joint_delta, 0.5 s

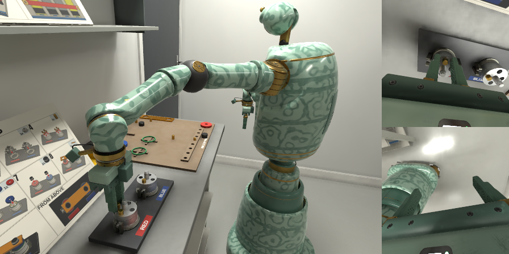R joints -7 12 6 135 121 163 95, 286 -295 767, 0 0 -100, 28 -96 0, 110. L joints 115 54 120 38 -105 -87 -43, 295 784 922, -1 0 -100, 26 -97 0, 23. Torso joints 287. Base. Camera -87 1119 1331, 43 -81 -39, -88 -48 3

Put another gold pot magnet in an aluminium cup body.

R500502499501499503500500 L605356444702485551455504 B500500500
